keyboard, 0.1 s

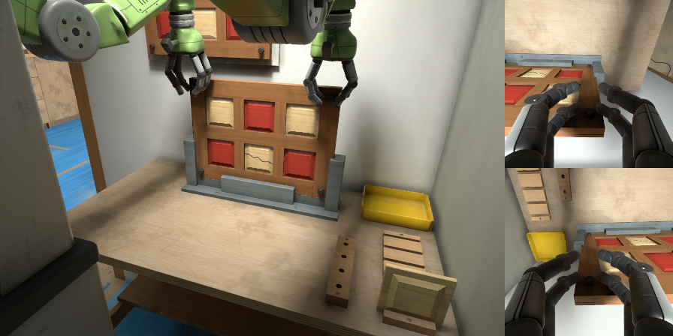R 176 155 731, 4 99 11, -94 0 35, 24, tips 18 -20 146, 18 20 146, -18 20 146, -18 -20 146. L -161 155 856, 4 99 12, -94 0 35, 25, tips 18 20 147, 18 -20 147, -18 -20 147, -18 20 147. Base. Camera 470, 0 41 91, 100 -1 0

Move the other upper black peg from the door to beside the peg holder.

R> d1 w2 L> d1 w2
